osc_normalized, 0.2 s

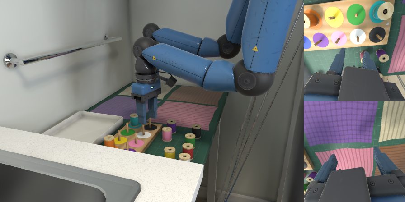R 487 -226 112, 0 0 -100, 0 -100 0, 94. L 414 104 94, 0 0 -100, -37 -93 0, 45. Base. Camera 180 846 437, 26 -90 -35, -96 -27 -3

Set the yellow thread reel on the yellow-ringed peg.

[0.000, 0.000, 0.000, 0.000, 0.000, 0.000, -1.00, -0.137, 0.146, -0.005, -0.005, -0.004, 0.114, 0.03, 0.000, 0.000, 0.000]
